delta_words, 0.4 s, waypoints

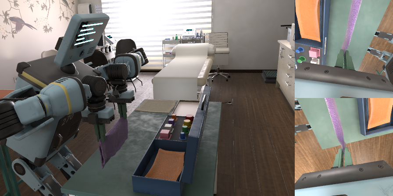R -204 438 861, 1 100 0, 95 -1 -32, 6. L -138 438 1065, 2 100 -1, -95 2 31, 4. Base. Camera 654, -2 32 95, 100 7 0

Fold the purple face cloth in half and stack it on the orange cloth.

R right 64 up 7 near 2 tipnear 2 tipright 4 open 1 L right 64 up 7 near 2 tipnear 1 ccw 1 tipright 4 close 1 B500500500
